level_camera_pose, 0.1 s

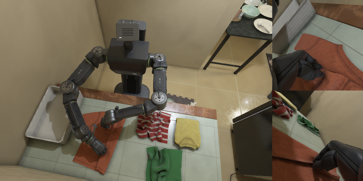R -174 1028 105, 27 94 -22, 74 -34 -58, 0, tips 10 32 106, 15 41 105, 4 42 107, -10 38 102, -23 40 91. L -161 1034 279, 29 95 -10, 93 -30 -20, 0, tips 13 -33 105, 21 -42 105, 2 -40 106, -11 -38 102, -23 -39 92. Base. Camera 1909, 2 89 46, 100 -2 0
R457757276527594478574466442000t500500500i500500500m500500500r500500500l500500500 L460758320529595490593470480000t500500500i500500500m500500500r500500500l500500500 B500500500

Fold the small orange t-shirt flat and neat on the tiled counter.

R457757276527594478574466442001t504522492i501490496m500492496l499501501 Lt502478491i495512495m501506497r500499501
